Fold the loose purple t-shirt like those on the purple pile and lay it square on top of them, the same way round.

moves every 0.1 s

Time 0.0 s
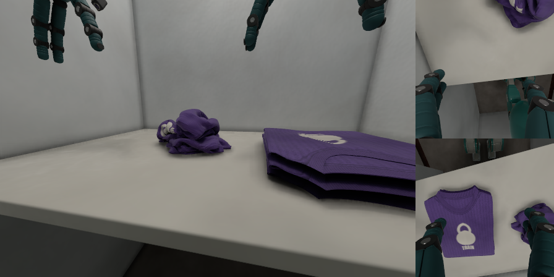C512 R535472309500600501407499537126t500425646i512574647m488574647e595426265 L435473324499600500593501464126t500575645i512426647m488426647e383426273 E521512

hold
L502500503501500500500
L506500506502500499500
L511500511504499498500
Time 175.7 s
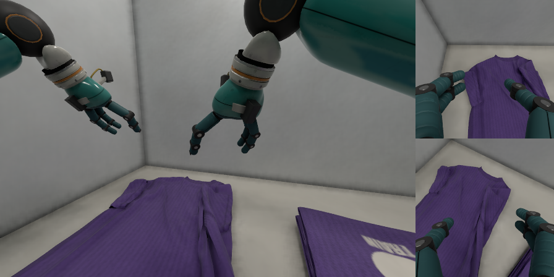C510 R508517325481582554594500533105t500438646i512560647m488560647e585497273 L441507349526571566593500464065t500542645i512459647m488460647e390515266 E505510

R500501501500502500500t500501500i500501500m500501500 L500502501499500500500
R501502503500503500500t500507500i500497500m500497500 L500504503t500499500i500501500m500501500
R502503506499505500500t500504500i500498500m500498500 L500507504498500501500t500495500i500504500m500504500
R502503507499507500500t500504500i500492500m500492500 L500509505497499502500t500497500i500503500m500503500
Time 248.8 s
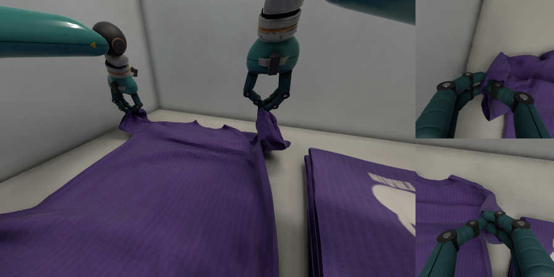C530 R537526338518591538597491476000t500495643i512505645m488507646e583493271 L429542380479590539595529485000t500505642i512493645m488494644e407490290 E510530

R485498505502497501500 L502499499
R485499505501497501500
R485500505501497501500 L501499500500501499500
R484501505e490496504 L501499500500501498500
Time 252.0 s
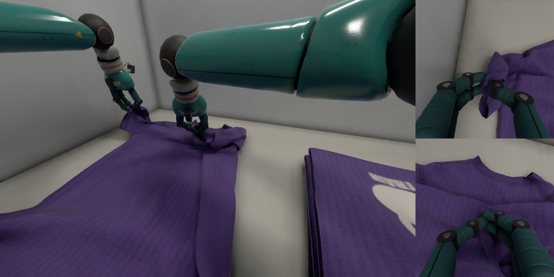C530 R491553354504587550600496499000t500495643i512505645m488507646e543497273 L432540379496593537596514475000t500505642i512493645m488494644e404490289 E510530

R495509502500499500500
R497506502
R498503500
R499501500
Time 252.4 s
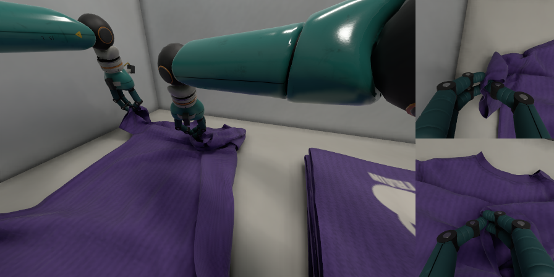C530 R490555355504587550600496500000t500495643i512505645m488507646e540498272 L432540379496593537596514475000t500505642i512493645m488494644e404490289 E510530

hold
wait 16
R500500501
R499499503
R498498504
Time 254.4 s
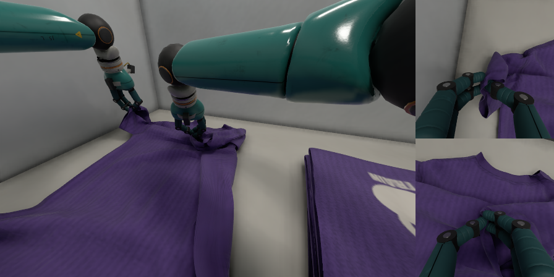C530 R490555355504587550600496500000t500495643i512505645m488507646e539497272 L432540379496593537596514475000t500505642i512493645m488494644e404490289 E510530

R498497505
R498498507
R498499508
R498499507
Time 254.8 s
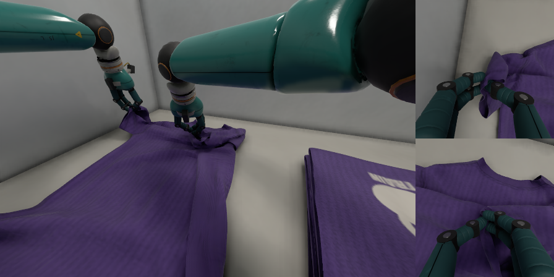C530 R489554358504587550600496500000t500495643i512505645m488507646e534494272 L432540379496593537596514475000t500505642i512493645m488494644e404490289 E510530

R498499507
R498499507
R498501506
R498503506
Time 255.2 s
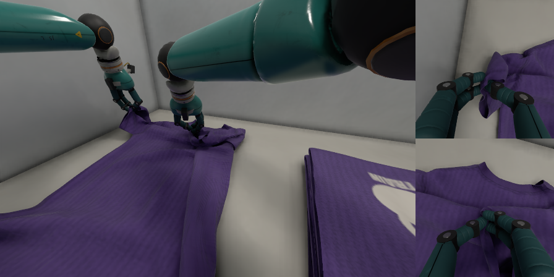C530 R488554361503587550600496500000t500495643i512505645m488507646e528491271 L432540379496593537596514475000t500505642i512493645m488494644e404490289 E510530

R499504504e472486491
R500503502501500499500e482491494
R501501501e494497498
Re499500500
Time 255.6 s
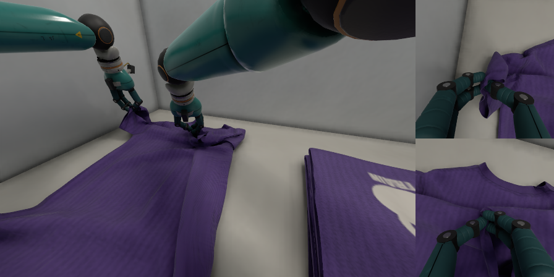C530 R488555362504586550600495500000t500495643i512505645m488507646e520487268 L432540379496593537596514475000t500505642i512493645m488494644e404490289 E510530

hold
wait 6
Ri500493497m500491496
Rt500503498i500498499m500497498
Rt500491501i500509501m500508500
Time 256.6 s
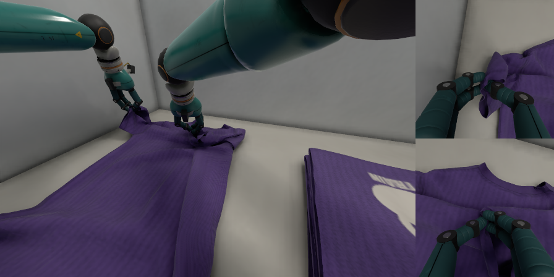C530 R488555362504586551600495500000t500495643i512505645m488507646e520487268 L432540379496593537596514475000t500505642i512493645m488494644e404490289 E510530

Rt500482502i500517501m500515500
Rt500481502i500517501m500516501
Rt500488502i500511501m500510501
hold
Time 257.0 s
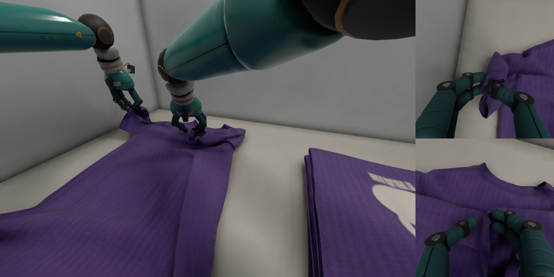C530 R488555362504586551600495500027t500477645i512521647m488521646e520487268 L432540379496593537596514475000t500505642i512493645m488494644e404490289 E510530

Rt500499500
hold
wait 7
R499497500m500501500e505501502
R498493499t500499500i500502500m500502500e512502505
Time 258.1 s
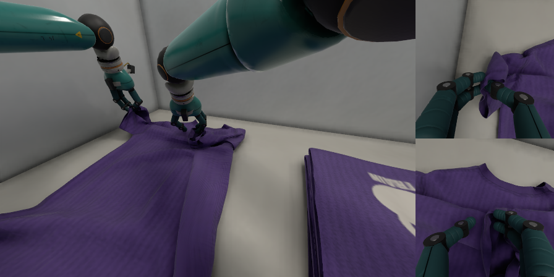C530 R488554362504586551600495500029t500476645i512522647m488522646e521487269 L432540379496593537596514475000t500505642i512493645m488494644e404490289 E510530

R498488498e519504508
R498485497t500498500i500502500m500502500e519503508
R498482497e517501508
R498480497t500498500i500502500m500502500
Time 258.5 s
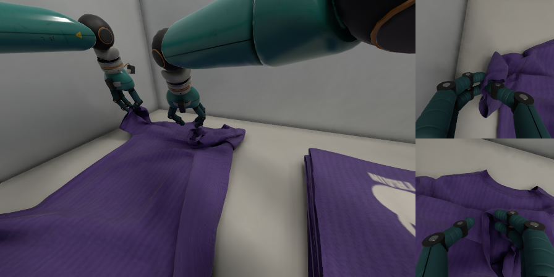C530 R487547361504586551600495500033t500474645i512524647m488524646e528488272 L432540379496593537596514475000t500505642i512493645m488494644e404490289 E510530

R499481496500501501500i500501500
R501481496501501501500i500502500
R503482495501501501500t500499500i500501500m500501500
R504482494501501501500t500498500i500501500m500501500
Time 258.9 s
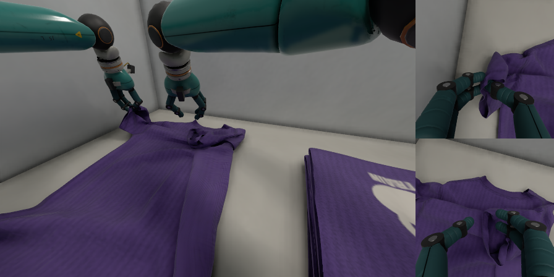C530 R487539359504586552600497498036t500473645i512526647m488526646e536488274 L432540379496593537596514475000t500505642i512493645m488494644e404490289 E510530

R505482494501501500500t500499500i500501500m500501500
R506482493501501500500t500499500m500502500
R508482492501501501500t500499500i500501500
R510482491501502501500i500502500
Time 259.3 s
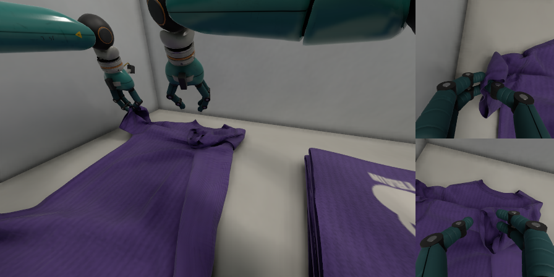C530 R491531356504584553600497497039t500472645i512527647m488528647e544488276 L432540379496593537596514475000t500505642i512493645m488494644e404490289 E510530

R511483491t500499500e520496504
R512484491501501500500t500498500m500501500e520495503
R513484490501501501500
R515484489501501501500i500501500m500502500
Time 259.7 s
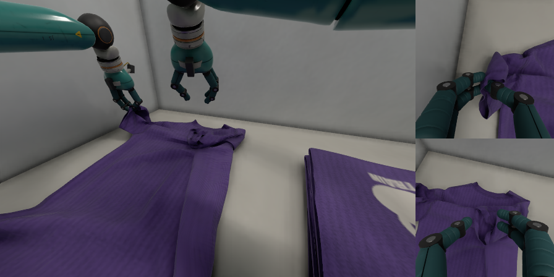C530 R496523351504584555600499495041t500470645i512528647m488528647e553487277 L432540379496593537596514475000t500505642i512493645m488494644e404490288 E510530

R517486488
R517485488501502500500t500499500i500502500m500502500
R519485487
R520486487501501501500t500498500
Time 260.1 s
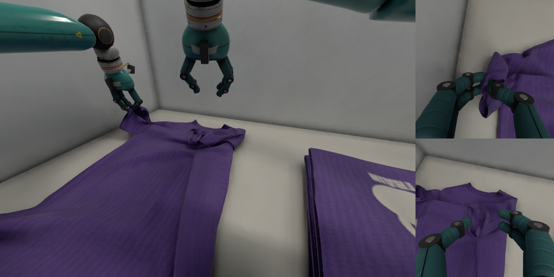C530 R504517346505583556600499493044t500469645i512530647m488530647e562487277 L432540379496593537596514475000t500505642i512493645m488494644e404490288 E510530

R520488488501501501500t500499500
R518491489
R513493492500501500500e514497499
R509495495
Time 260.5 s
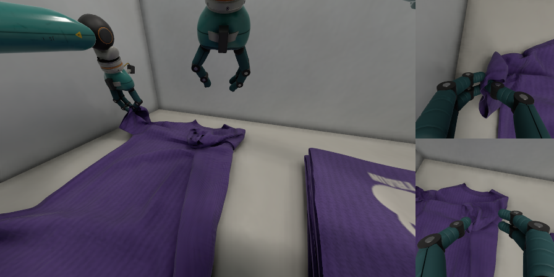C530 R510513342505582557600500492045t500468645i512530647m488530647e571487276 L432540379496593537596514475000t500505642i512493645m488494644e404490289 E510530

R505497497
hold
hold
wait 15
L500500499
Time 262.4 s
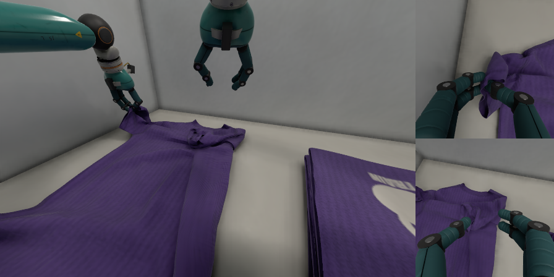C530 R511512341505582557600500491045t500468645i512530647m488530647e572487276 L432540379496593537596514475000t500505642i512493645m488494644e404490289 E510530

L499500497 B502499500
L496500494 B506498500
L495500492 B509498499
L495501491 B511497499
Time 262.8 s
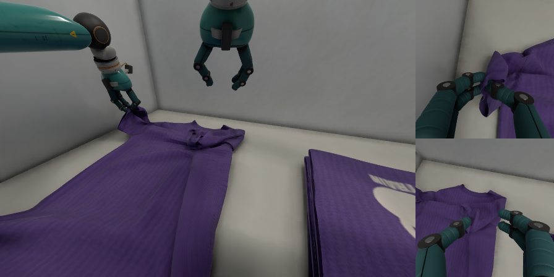C530 R512512342505582557600500491045t500468645i512530647m488530647e572487277 L431540377496593537596514475000t500505642i512493645m488494644e401490288 E510530

L494500490 B512496499
L493499488 B513496500
L493499487 B513496500
L493500488 B512497499
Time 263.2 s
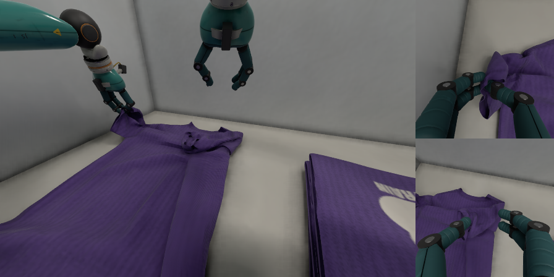C530 R513513342505582557600500490045t500468645i512530647m488530647e573488277 L430541373497593537596514474000t500505642i512493645m488494644e396491286 E510530

L494500490 B511497499
L496500492 B508498499
L498500495e497504496 B505498500
hold
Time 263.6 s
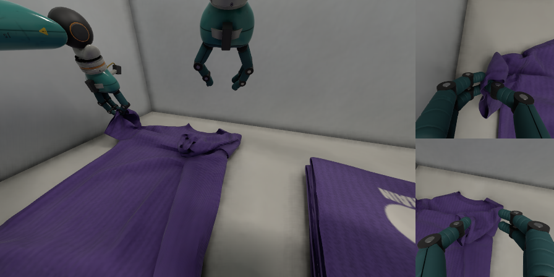C530 R509511342505582557600500491045t500468645i512530647m488530647e570485276 L423538368496593536596514475000t500505642i512493645m488494644e389489281 E510530

L499500499500499500500
hold
L500500500
hold
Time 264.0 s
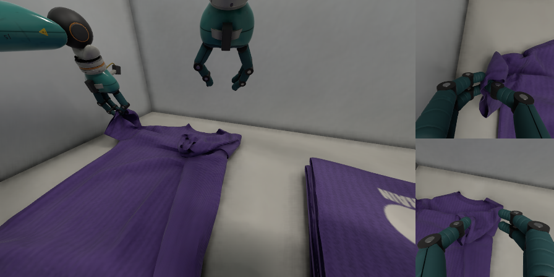C530 R509511341505582557600500491045t500468645i512530647m488530647e570485276 L423538368496593536596513476000t500505642i512493645m488494644e390489281 E510530

hold
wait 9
Rt500499500i500501500m500501500
R499502503t500498500i500502500m500502500
R497504506t500496500i500504500m500504500
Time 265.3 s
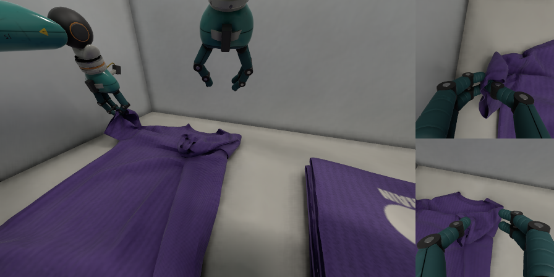C530 R509511342505582557600500491047t500467645i512531647m488531647e569485276 L423538368496593536596514476000t500505642i512493645m488494644e390489281 E510530

R495506510501500499500
R494508514502500499500t500496500i500504500m500504500
R492511516502500499500t500495500i500505500m500505500
R492513516t500496500
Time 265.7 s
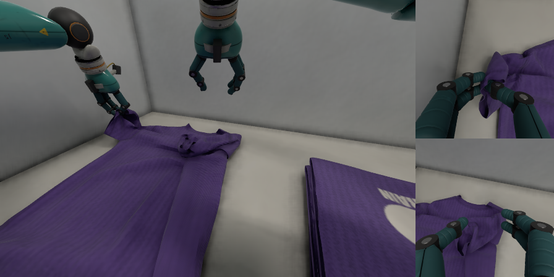C530 R506515348506581558600499491057t500462645i512536647m488536647e565486277 L423538368496593536596514476000t500505642i512493645m488494644e390489281 E510530

R492513516502500499500t500494500i500506500m500506500
R493514516502500499500t500497500i500504500m500504500
R493514515502500499500t500494500i500507500m500507500
R493514515502500499500t500496500i500504500m500504500
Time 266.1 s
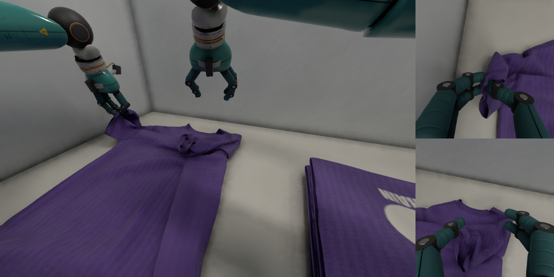C530 R503521355507580560600497491068t500457645i512542647m488542647e559487277 L423538368496593536596514476000t500505642i512493645m488494644e390489281 E510530

R493514514502500499500t500493500i500507500m500507500
R494515512502500499500t500496500i500504500m500503500
R495516511502500499500t500493500i500507500m500507500
R495516510502500499500t500496500i500504500m500504500
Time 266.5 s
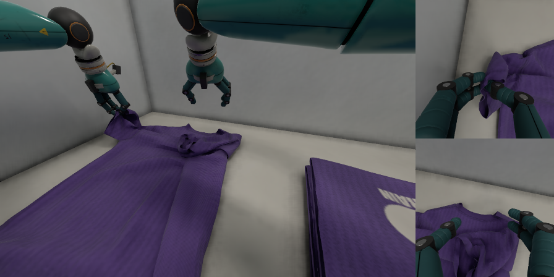C530 R500528361509578562599496491081t500450645i512548647m488548647e553488277 L423538368496593536596514476000t500505642i512493645m488494644e390489281 E510530

R496516509t500492500i500508500m500508500
R496516508502500499500t500497500i500503500m500503500e491502499
R497517507502500499500t500493500i500508500m500508500
R497516506502500499500t500498500i500502499m500503500
